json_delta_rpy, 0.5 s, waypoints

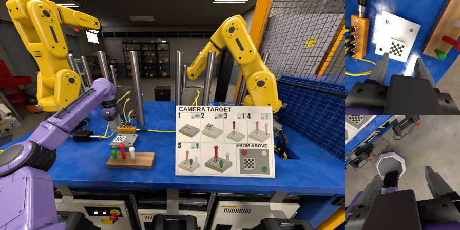R 429 -271 1196, 0 0 -100, 1 -100 0, 94. L 485 530 1024, 3 -4 -100, -85 -52 0, 57. Base. Camera 133 38 1354, 82 38 -44, 42 -91 0

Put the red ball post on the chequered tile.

{"right": {"position": {"x": 0.1, "y": 0.3, "z": 0.1}}, "left": {"position": {"x": -25.7, "y": -32.6, "z": 57.7}, "rotation": {"roll": -6.3, "pitch": -4.0, "yaw": 23.5}, "grip": 0.49}}
